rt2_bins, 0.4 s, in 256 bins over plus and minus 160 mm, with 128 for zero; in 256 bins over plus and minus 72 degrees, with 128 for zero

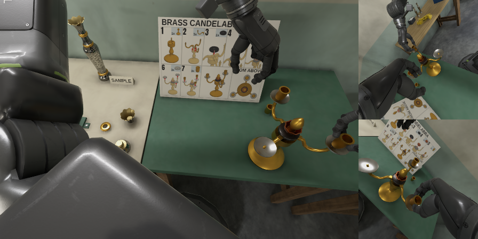R 435 -172 219, -2 1 -100, 71 71 0, 20, tips 14 29 124, 24 64 125, 6 64 125, -10 43 56, -22 42 51. L 426 99 293, 0 0 -100, -4 100 0, 36, tips 15 -21 124, 24 -73 126, 6 -72 125, -10 -40 66, -22 -39 59. Base. Head 35 57. Camera 68 40 609, 41 32 -85, 58 -82 -2

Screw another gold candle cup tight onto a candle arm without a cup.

0 128 129 128 127 129 61 242 128 128 128 128 128 128 128 128 128 128 128 128 128 128 128 128 128 128 128 128 128 159 128 128 128 128 128 128 128 128 128 128 128 128 128 128 128 128 128 128 128 128
